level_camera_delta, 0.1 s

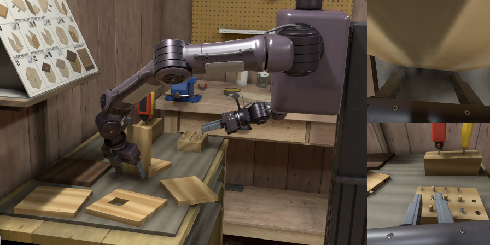R 90 500 1797, -95 31 6, 6 0 100, 22. L -157 567 1494, 26 87 43, 86 0 -51, 80. Base. Camera 595, 1 26 97, 100 -2 0

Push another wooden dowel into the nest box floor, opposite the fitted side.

R499501500500500500500 L500500500 B500500500
